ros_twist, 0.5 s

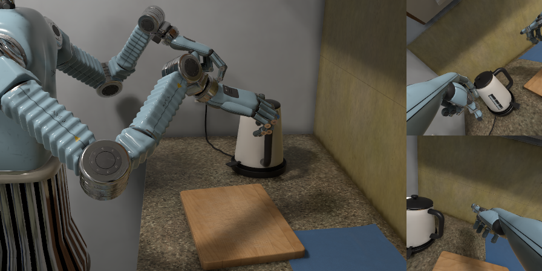R 585 -44 239, 0 37 -93, 100 0 0, 0, tips 66 133 67, 24 124 113, 5 130 121, -14 121 114, -33 106 97. L 508 271 282, 0 -3 -100, -100 0 0, 40, tips 16 -61 127, 26 -117 127, 7 -117 127, -9 -63 71, -21 -61 63. Camera 396 -1127 635, 7 93 -36, 100 -7 0

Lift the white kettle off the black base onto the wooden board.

right_twist: {linear: {x: 0.078, y: 0.053, z: -0.049}, angular: {x: 0.70, y: -0.01, z: -0.02}}
right_gripper: {position: 0.000}
right_thumb: {thumb_x: 0.000, thumb_y: 0.000, thumb_z: 0.000}
right_index: {index_x: 0.000, index_y: 0.000, index_z: 0.000}
right_middle: {middle_x: 0.000, middle_y: 0.000, middle_z: 0.000}
right_ring: {ring_x: 0.000, ring_y: 0.000, ring_z: 0.000}
right_little: {little_x: 0.000, little_y: 0.000, little_z: 0.000}
left_twist: {linear: {x: 0.114, y: -0.012, z: 0.021}, angular: {x: -0.07, y: 0.00, z: 0.00}}
left_gripper: {position: 0.039}
left_thumb: {thumb_x: 0.000, thumb_y: 0.000, thumb_z: 0.000}
left_index: {index_x: 0.000, index_y: 0.000, index_z: 0.000}
left_middle: {middle_x: 0.000, middle_y: 0.000, middle_z: 0.000}
left_ring: {ring_x: 0.000, ring_y: 0.000, ring_z: 0.000}
left_little: {little_x: 0.000, little_y: 0.000, little_z: 0.000}
